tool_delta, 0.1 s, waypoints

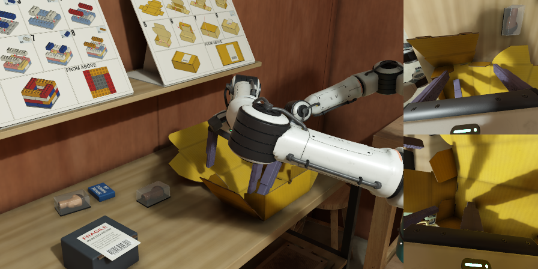R 169 602 1054, -40 82 -42, 54 58 61, 0. L 81 523 1028, -8 97 23, -75 -21 62, 128. Base. Camera 618, 0 37 93, 100 -1 0

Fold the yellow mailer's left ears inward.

R497509512497498500500 L501511513503500501500 B500500500
